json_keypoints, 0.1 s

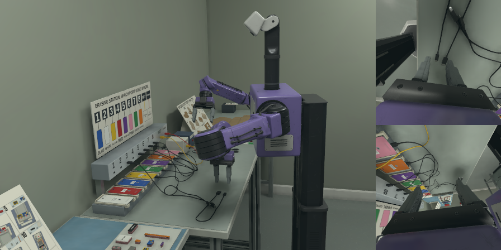R 362 -330 240, 12 56 -82, -98 21 0, 84. L 265 89 78, -1 0 -100, 97 -23 -1, 40. Base. Camera 261 1574 691, 9 -97 -24, -100 -8 -5
{"right": {"points": [347.8, -397.1, 338.9, 412.9, -340.6, 240.5, 311.4, -319.2, 240.4]}, "left": {"points": [265.2, 89.1, 198.0, 293.8, 82.1, 77.8, 235.3, 96.1, 78.2]}, "base": [0.0, 0.0, 0.000]}

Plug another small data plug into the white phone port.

{"right": {"points": [346.8, -397.0, 339.2, 412.0, -340.6, 241.0, 310.4, -319.2, 240.7]}, "left": {"points": [263.7, 88.6, 190.8, 292.4, 81.7, 70.7, 233.8, 95.6, 71.0]}}
